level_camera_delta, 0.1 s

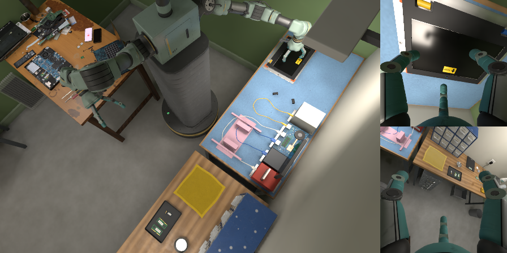R -487 927 373, 52 63 -57, -69 -8 -72, 142, tips 0 -82 147, 71 41 147, -71 41 147. L 531 1292 912, 7 100 0, -12 1 99, 106, tips 0 64 147, 52 -30 147, -51 -29 147. Base. Camera 1379, -10 94 32, 99 11 0

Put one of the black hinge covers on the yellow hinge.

R500500500 L499494470497474492483t500493500i491506500m510506500
